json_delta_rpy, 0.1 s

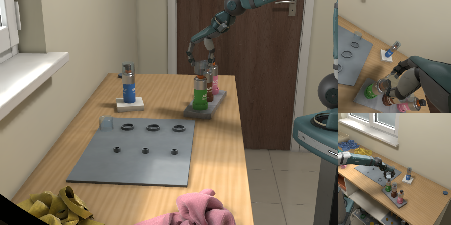R 322 -375 991, 0 0 -100, 55 -84 0, 40, tips 15 19 124, 24 73 125, 6 74 125. Base. Camera 1145 991 1411, -42 -83 -35, -89 46 -1

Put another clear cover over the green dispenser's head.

{"arm": {"position": {"x": -0.1, "y": 0.1, "z": -2.7}, "grip": 0.26}}
